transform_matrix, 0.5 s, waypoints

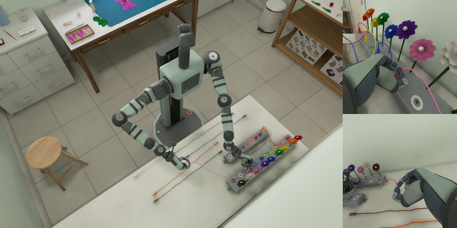R 516 -293 172, 30 81 -50, 94 -35 1, 0, tips 15 30 91, 16 45 92, 5 37 56, -9 36 49. L 740 18 57, 81 -33 -49, -34 -94 8, 0, tips 15 -31 90, 16 -45 91, 6 -37 53, -9 -37 47. Base. Camera 861 -624 1570, -43 27 -86, 57 82 -3
right matrix: 0.168 0.938 0.302 0.516 0.470 -0.346 0.812 -0.293 0.866 0.006 -0.499 0.172; gripper: 0.000; thumb: 0.015 0.030 0.091; index: 0.016 0.045 0.092; middle: 0.005 0.037 0.056; ring: -0.009 0.036 0.049
left matrix: 0.488 -0.335 0.806 0.740 -0.100 -0.939 -0.330 0.018 0.867 0.081 -0.491 0.057; gripper: 0.000; thumb: 0.015 -0.031 0.090; index: 0.016 -0.045 0.091; middle: 0.006 -0.037 0.053; ring: -0.009 -0.037 0.047
base: 0.000 0.000 0.000

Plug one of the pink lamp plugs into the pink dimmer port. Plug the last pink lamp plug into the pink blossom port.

right matrix: 0.167 0.938 0.302 0.518 0.470 -0.345 0.812 -0.277 0.866 0.007 -0.499 0.173; thumb: 0.015 0.034 0.089; index: 0.017 0.041 0.090; middle: 0.005 0.038 0.055
left matrix: 0.489 -0.338 0.804 0.739 -0.100 -0.938 -0.333 0.016 0.867 0.083 -0.492 0.056; thumb: 0.015 -0.036 0.088; index: 0.016 -0.041 0.089; ring: -0.009 -0.036 0.048
